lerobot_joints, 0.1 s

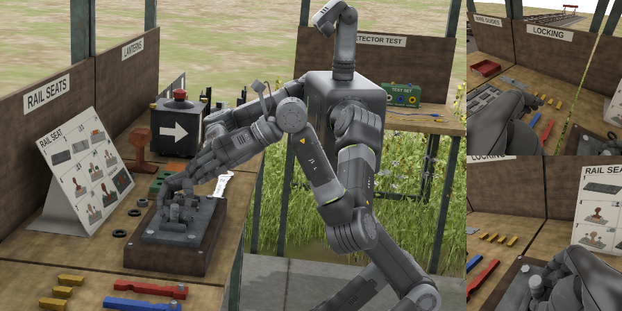R joints 69 1 -85 90 18 -70 121, 492 203 116, 16 62 -77, 97 -23 2, 24, tips 15 19 125, 15 74 126, 6 43 74, -10 41 65, -21 39 59. L joints 23 54 30 120 69 -98 58, 418 404 319, 32 -56 -77, -87 -50 0, 96, tips 15 12 123, 21 -106 124, 4 -106 125, -13 -107 122, -28 -104 102. Torso joints 290. Base. Camera 574 1760 794, -14 -94 -31, -99 13 6
{"right_j1.pos": 68.6, "right_j2.pos": 0.9, "right_j3.pos": -84.5, "right_j4.pos": 90.2, "right_j5.pos": 18.2, "right_j6.pos": -69.9, "right_j7.pos": 120.7, "right_grip.pos": 25, "right_thumb_x.pos": 14.7, "right_thumb_y.pos": 19.2, "right_thumb_z.pos": 124.5, "right_index_x.pos": 14.8, "right_index_y.pos": 73.9, "right_index_z.pos": 125.5, "right_middle_x.pos": 6.3, "right_middle_y.pos": 43.4, "right_middle_z.pos": 74.2, "right_ring_x.pos": -9.7, "right_ring_y.pos": 40.7, "right_ring_z.pos": 64.7, "right_little_x.pos": -21.2, "right_little_y.pos": 39.2, "right_little_z.pos": 58.7, "left_j1.pos": 22.9, "left_j2.pos": 54.2, "left_j3.pos": 29.8, "left_j4.pos": 119.7, "left_j5.pos": 68.6, "left_j6.pos": -97.8, "left_j7.pos": 57.7, "left_grip.pos": 100, "left_thumb_x.pos": 15.1, "left_thumb_y.pos": 12.0, "left_thumb_z.pos": 123.1, "left_index_x.pos": 21.1, "left_index_y.pos": -105.7, "left_index_z.pos": 124.2, "left_middle_x.pos": 4.0, "left_middle_y.pos": -106.2, "left_middle_z.pos": 125.3, "left_ring_x.pos": -12.6, "left_ring_y.pos": -106.9, "left_ring_z.pos": 121.5, "left_little_x.pos": -28.2, "left_little_y.pos": -104.4, "left_little_z.pos": 102.2, "t1.pos": 290.0, "forward.pos": 0.0, "left.pos": 0.0, "turn_left.pos": 0.0}

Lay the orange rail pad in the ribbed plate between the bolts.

{"right_j1.pos": 69.4, "right_j2.pos": 2.9, "right_j3.pos": -83.6, "right_j4.pos": 94.0, "right_j5.pos": 19.5, "right_j6.pos": -72.3, "right_j7.pos": 120.2, "right_grip.pos": 26, "right_thumb_x.pos": 14.7, "right_thumb_y.pos": 19.2, "right_thumb_z.pos": 124.8, "right_index_x.pos": 14.5, "right_index_y.pos": 74.1, "right_index_z.pos": 125.5, "right_middle_x.pos": 6.2, "right_middle_y.pos": 43.5, "right_middle_z.pos": 74.5, "right_ring_x.pos": -9.8, "right_ring_y.pos": 40.1, "right_ring_z.pos": 65.4, "right_little_x.pos": -21.0, "right_little_y.pos": 39.1, "right_little_z.pos": 59.6, "left_j1.pos": 22.9, "left_j2.pos": 54.2, "left_j3.pos": 29.8, "left_j4.pos": 119.7, "left_j5.pos": 68.6, "left_j6.pos": -97.8, "left_j7.pos": 57.7, "left_grip.pos": 100, "left_thumb_x.pos": 15.0, "left_thumb_y.pos": 11.9, "left_thumb_z.pos": 123.1, "left_index_x.pos": 21.1, "left_index_y.pos": -105.6, "left_index_z.pos": 124.2, "left_middle_x.pos": 3.9, "left_middle_y.pos": -106.2, "left_middle_z.pos": 125.3, "left_ring_x.pos": -12.6, "left_ring_y.pos": -106.9, "left_ring_z.pos": 121.5, "left_little_x.pos": -28.2, "left_little_y.pos": -104.4, "left_little_z.pos": 102.2, "t1.pos": 290.0, "forward.pos": 0.0, "left.pos": 0.0, "turn_left.pos": 0.0}
